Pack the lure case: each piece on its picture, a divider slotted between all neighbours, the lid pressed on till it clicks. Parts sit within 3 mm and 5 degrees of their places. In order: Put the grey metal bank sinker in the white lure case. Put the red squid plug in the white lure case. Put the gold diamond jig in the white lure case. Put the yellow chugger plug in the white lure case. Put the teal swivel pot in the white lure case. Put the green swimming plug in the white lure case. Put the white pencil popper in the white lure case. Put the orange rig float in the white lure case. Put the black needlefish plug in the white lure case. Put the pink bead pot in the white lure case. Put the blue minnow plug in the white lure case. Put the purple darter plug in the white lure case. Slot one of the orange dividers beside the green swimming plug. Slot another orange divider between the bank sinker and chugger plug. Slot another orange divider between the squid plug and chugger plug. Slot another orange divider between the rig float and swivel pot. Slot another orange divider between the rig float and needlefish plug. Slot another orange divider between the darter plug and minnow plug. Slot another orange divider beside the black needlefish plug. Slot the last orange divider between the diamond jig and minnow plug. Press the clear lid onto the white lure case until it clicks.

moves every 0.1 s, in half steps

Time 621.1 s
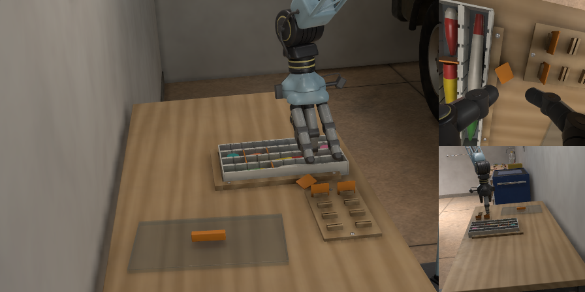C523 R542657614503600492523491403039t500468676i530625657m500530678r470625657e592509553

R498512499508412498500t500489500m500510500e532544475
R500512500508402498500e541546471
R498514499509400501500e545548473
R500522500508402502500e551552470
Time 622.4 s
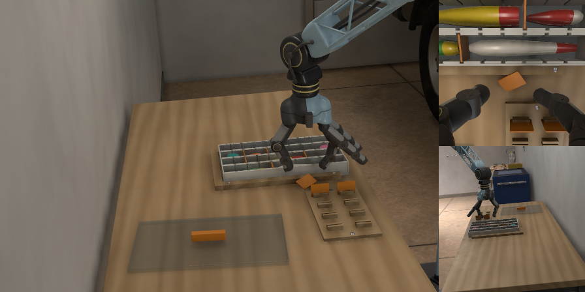C523 R542667614500600509600500501059t500458676i530625657m500540678r470625657e610531542

R500512500
R502524501
R502532501
R502534501
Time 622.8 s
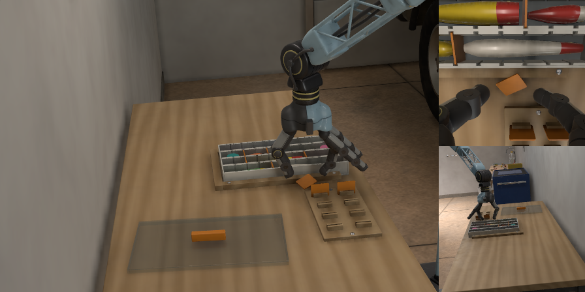C523 R542672614500600509600500500059t500458676i530625657m500540678r470625657e609534543

R502530501
R502524501
R500516500
R499510502
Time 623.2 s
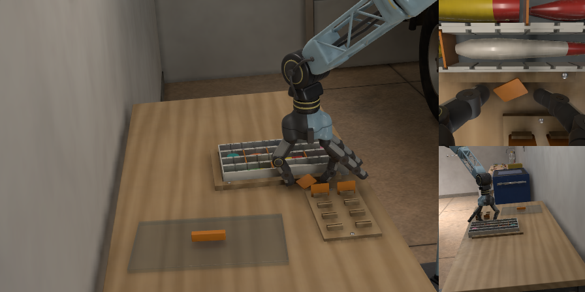C523 R542677614500600509600500500059t500458676i530625657m500540678r470625657e608538543

hold
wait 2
Rt500503500m500497500
R499500502500498500500t500506500m500494500
Rt500510500m500491500e507506497
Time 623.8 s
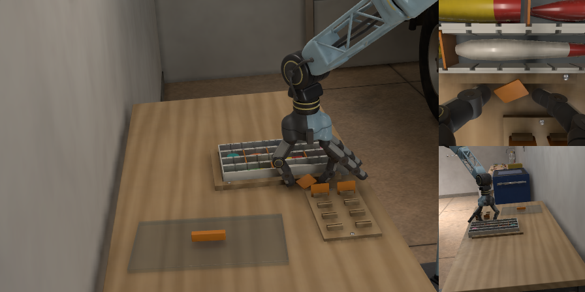C523 R542677615500600509600500501053t500461676i530625657m500536678r470625657e608538543

R502498501t500505500m500495500
Rt500505500m500495500
R500500500t500501500i500499501m500497500r500499501
Ri500497502r500497502
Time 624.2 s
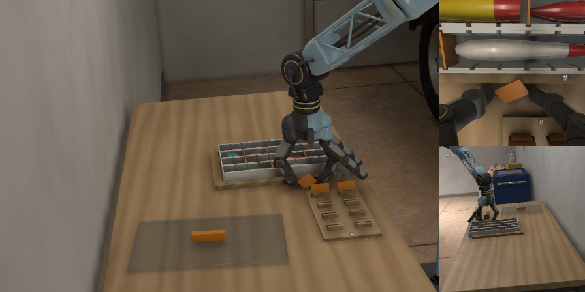C523 R542677615500600509600500501046t500464676i530625657m500533678r470624657e608539543

R500500500t500502499i500496503m500496499r500496503
Ri500496503r500497503
R500500500i500495504r500495504
hold
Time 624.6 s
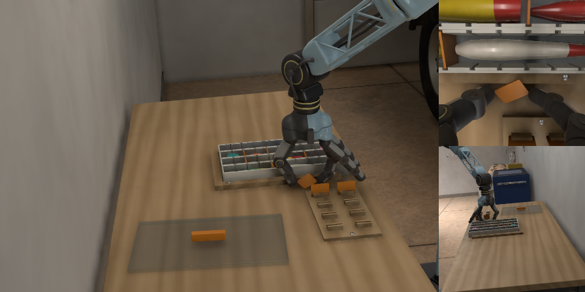C523 R542677615500600509600500501045t500464675i530619662m500533678r470619662e608539543

R498494499t500502500i500496503
R495480497r500498502
R489468495
R478460494500502500500
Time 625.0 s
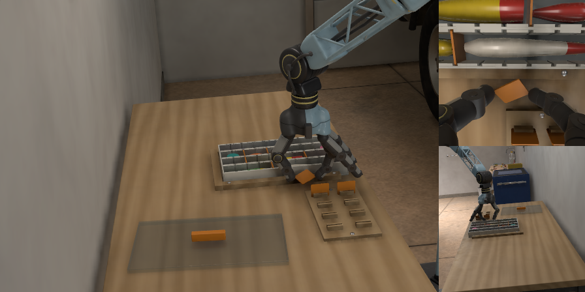C523 R541673614500600509600500501045t500464676i530616664m500533678r470617664e608536543

R463460491500504500500i500499501r500501499
R442470488500506500500e476484509
R427484485500512500500e461500514
R416494484500522500500r500499500
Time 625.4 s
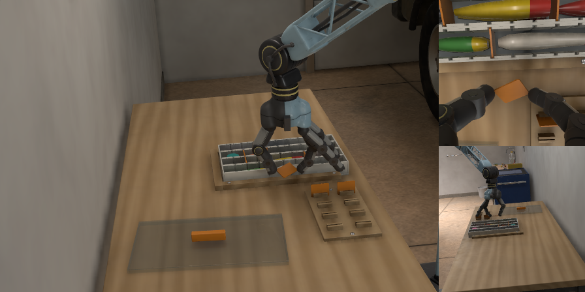C523 R528667611500600509600500494045t500464676i530615664m500533678r470617663e603532545

R413502484500532500500
R414504483500546500500
R421508480499558502500
R442520483499550502500e461526521
